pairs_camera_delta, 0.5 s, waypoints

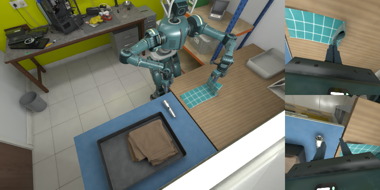R 208 -59 1098, 18 61 77, 61 -68 39, 44. L 584 -118 1074, 5 58 81, 90 -38 21, 2. Base. Camera 1021, -4 -54 -84

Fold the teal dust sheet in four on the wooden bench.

R: position x=+1 y=+1 z=+0 rotation rx=-0.1 ry=-0.1 rz=-0.3 | L: position x=-76 y=+39 z=-6 rotation rx=-1.5 ry=+0.5 rz=-0.2 grip=-2 | base forward=+0 left=+0 turn_left=+0.0
